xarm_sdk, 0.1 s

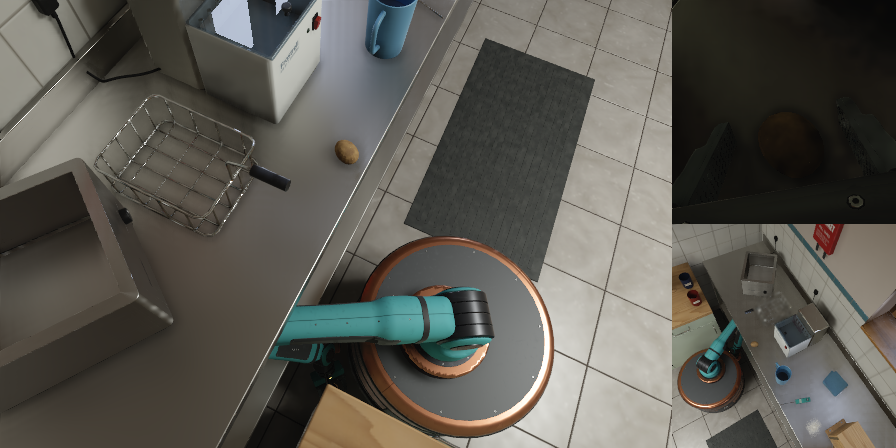R 382 38 32, -7 57 -82, 99 10 -2, 78. Camera 497 93 1744, -18 -36 -92, -94 33 6
arm.set_servo_cartesian([381.7, 38.3, 32.1, -178.8, -35.1, 95.3])
arm.set_gripper_position(600)

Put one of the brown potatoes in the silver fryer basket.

arm.set_servo_cartesian([381.5, 32.6, 18.8, -179.6, -31.3, 97.4])
